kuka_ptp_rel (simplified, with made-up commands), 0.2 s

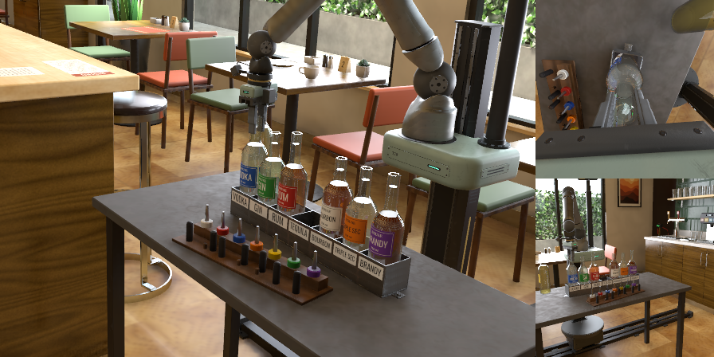R joints 39 30 14 107 -10 44 -124, 479 -230 257, 0 0 -100, -97 -26 0, 27. Torso joints 588. Base. Camera 1641 1233 749, -60 -73 -32, -78 62 6

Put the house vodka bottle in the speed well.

PTP_REL {A1 -0.12, A2 0.69, A3 -0.13, A4 0.14, A5 -0.25, A6 -0.79, A7 0.20}
GRIP(0.3)
